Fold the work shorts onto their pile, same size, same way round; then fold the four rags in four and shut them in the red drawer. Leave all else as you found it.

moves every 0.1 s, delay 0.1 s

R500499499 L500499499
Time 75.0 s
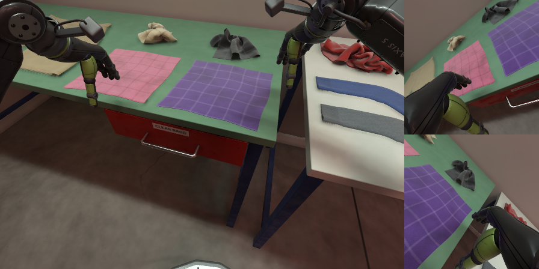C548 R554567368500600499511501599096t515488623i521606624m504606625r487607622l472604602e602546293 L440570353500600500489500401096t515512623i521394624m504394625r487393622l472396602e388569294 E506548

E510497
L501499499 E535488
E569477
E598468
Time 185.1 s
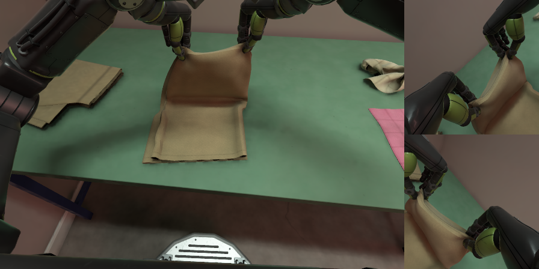C555 R527567369488599510463486592001t517533624i521549625m504549626r487547622l472549609e603537297 L491567363512599510465514407005t516472624i519452625m505452626r487453622l472451609e413559311 E502554

R509499512 L508499513 B487502507
R508499510500501499500 L506499511500501500500 B488502506
R508499508500502500500 L506499510 B489502505
R507499507e499496500 L506498509 B491502504
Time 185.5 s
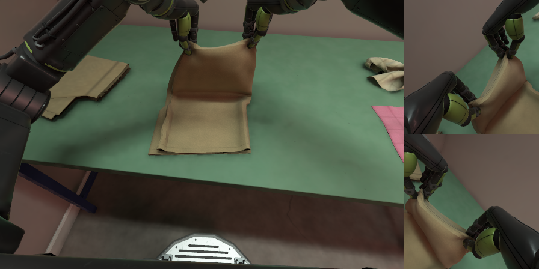C555 R531567373488599511464486592001t517533624i521549625m504549626r487547622l472549609e603537298 L494568368512599510463514408005t516472624i519451625m505452626r487453622l472451609e417559313 E502554

R506499506e499496500 L504498507501501500500 B492501504
R505498505500501499500e499501501 L503499505 B494501503
R503499502e498502502 L502499503 B496501502
R502499501e499501501 L500499502500500500500 B498500501
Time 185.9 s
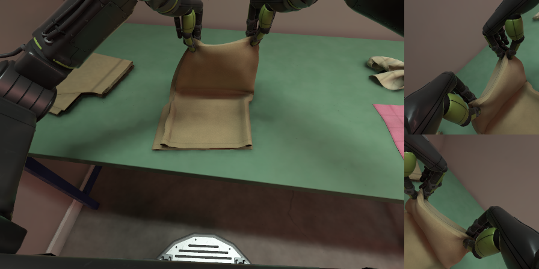C555 R533568376488599511465486593001t517533624i521549625m504549626r487547622l472549609e602537298 L496567371512599511462514408005t516472624i519451625m505452626r487453622l472451609e419558314 E502554

hold
hold
hold
hold
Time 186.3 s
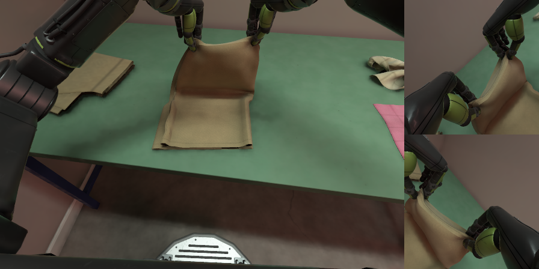C555 R533568376488599511465486593001t517533624i521549625m504549626r487547622l472549609e602537297 L496568371512599510462514409005t516472624i519451625m505452626r487453622l472451609e420558314 E502554

L499499498
R499499499
hold
Re500499501 Le500499500
L499499499
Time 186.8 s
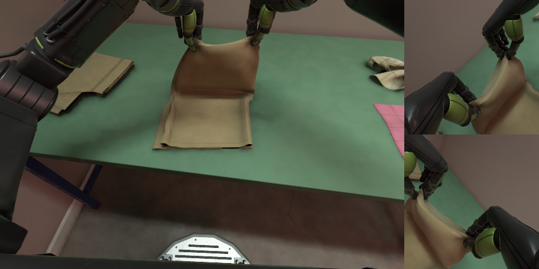C555 R533568377489599511465486593001t517533624i521549625m504549626r487547622l472549609e602537298 L496568371512599510462514408005t516472624i519451625m505452626r487453622l472451609e420558314 E502554

Re501495500 Le498496499
R500500498e501493500 L499500499e498495498
Re502491500 Le498493498
Re501491500 Le497493497
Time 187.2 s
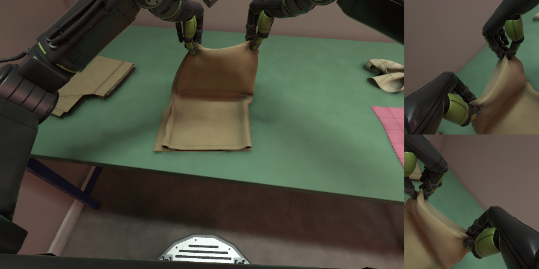C555 R533573376489599511465486593001t517533624i521549625m504549626r487547622l472549609e603539297 L496572371512599510462514409005t516472624i519451625m505452626r487453622l472451609e419561313 E502554

R500500499e501490501 Le497492497
Re501489501 L499500499e497491497
Re501489501 Le498491497
Re500489501 Le498492497
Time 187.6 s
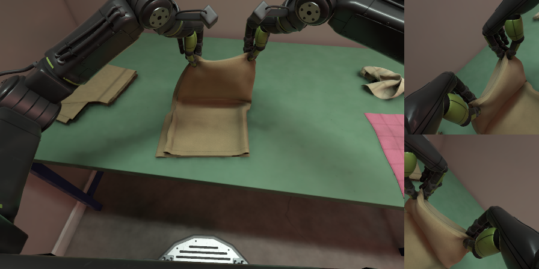C555 R533580376489599511465486593001t517533624i521549625m504549626r487547622l472549609e603543297 L496580371512599510462514409005t516472624i519451625m505452626r487453622l472451609e418565312 E502554

Re500491501 L499499499e498492497
Re500492501 L499499499e499492497
R500498499e500490501 Le499491497
R500498499e499490501 Le499491497
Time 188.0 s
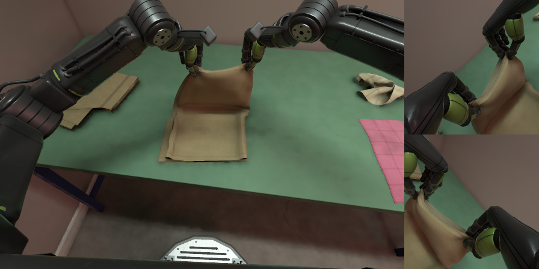C555 R533589376489599511465486593001t517533624i521549625m504549626r487547622l472549609e604546297 L496589371512599510462514409005t516472624i519451625m505452626r487453622l472451609e416570310 E502554

Re499492501 Le499493497
Re499495501 L499498499e500495498
R500498499 Le500497499
hold
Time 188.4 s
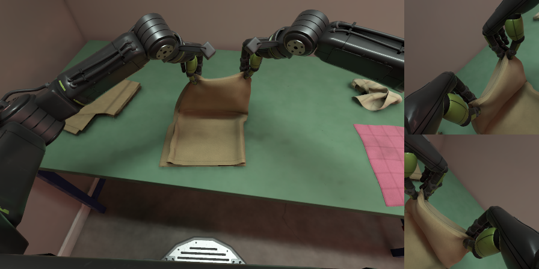C555 R533595376489599511465486593001t517533624i521549625m504549626r487547622l472549609e604549297 L496595371512599510462514409005t516472624i519452625m505452626r487453622l472451609e416573309 E502554

hold
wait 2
E498502
E492507
E487511
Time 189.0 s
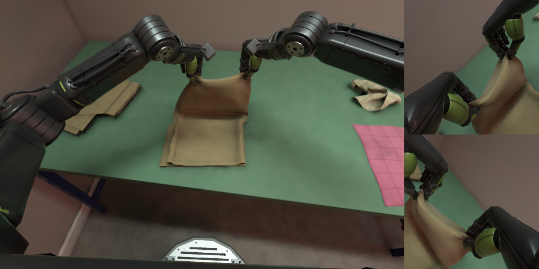C555 R532595376489599511465486593001t517533624i521549625m504549626r487547622l472549609e603549298 L496595371512599510463514408005t516472624i519451625m505452626r487453622l472451609e416573309 E502555

hold
hold
hold
hold
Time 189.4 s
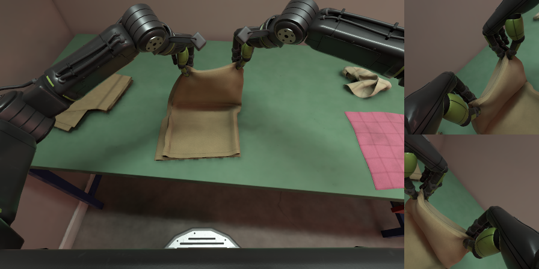C557 R526595378488599510461486591001t517533624i521549625m504549626r487547622l472549609e601549302 L490594372512599511466514407005t516472624i519451625m505452626r487453622l472451609e413572306 E500557

hold
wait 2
R500501493 L499501494
R500503487 L499503489
R500506481501499501500 L499506485501500500500
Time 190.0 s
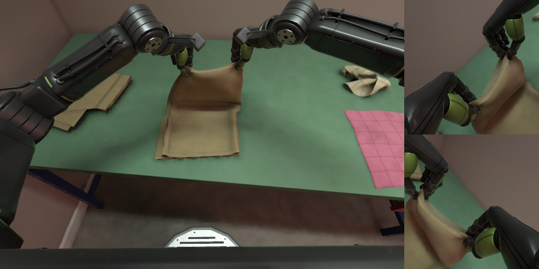C557 R526596376488599510461486591001t517533624i521549625m504549626r487547622l472549609e602549301 L490595370512599511467514407005t516472624i519452625m505452626r487453622l472451609e412573305 E499557

R500508477 L499508481501501500500
R501509475501499500500 L500510480501501500500
R501510475501499500500 L500511480501501500500
R500511475501499500500e511504490 L500511480501501500500
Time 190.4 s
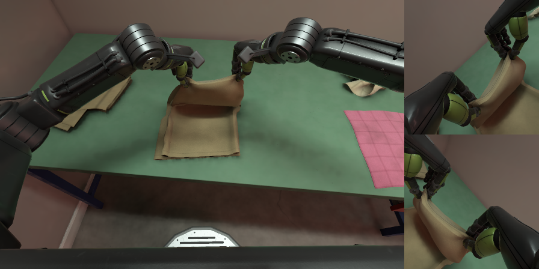C557 R526599367487598512460484590001t517534624i521550625m504549626r487547622l472549609e606552298 L490599363512598512466516407005t516472624i519452625m505452626r487453622l472451609e409576302 E499557

R500512476501499500500 L499512480
R500512477501498500500 L499512480501500500500
R501513477501498501500 L500513480502501500500
R501513477502499501500 L500513480502501499500
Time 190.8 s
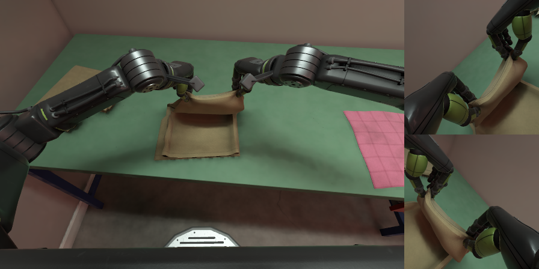C557 R527607356486598513458482589001t517534624i521550625m504549626r487547622l472549609e612556293 L490606353513598514464518408005t516472624i519452625m505452626r487453622l472451609e405582297 E499557

R501514477502499501500 L500514480502501499500
R501514478502499501500 L500516480502501499500
R501515479502499501500 L499516480502501499500
R501516479502499501500 L500516480503502500500
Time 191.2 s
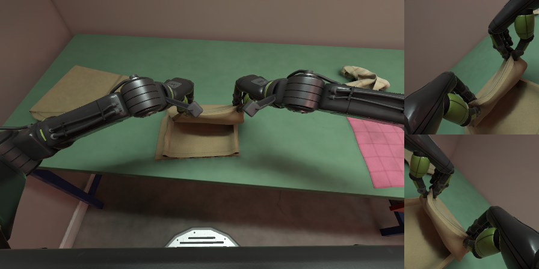C557 R527613347484597516457478588001t517534624i521550625m504549626r487547622l472549609e615562288 L490613345515597517464521409005t516472624i519452625m505452626r487453622l472451609e402588292 E499557

R501517479502498501500 L500517480503502500500
R501517479502498501500e505509490 L500518480502501499500
R501517479502499501500 L500517480502501499500e493510487
R501517480502499501500 L500518480502501499500
